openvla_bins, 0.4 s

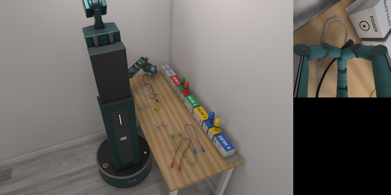R 76 -239 2130, 66 37 65, 63 19 -75, 0, tips 0 -10 138, 5 3 135, -9 5 138. Base. Camera 1287, -4 -74 -67

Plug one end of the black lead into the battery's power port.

137 126 131 125 125 136 16 128 128 128 128 128 128 128 128 128 128 128 128
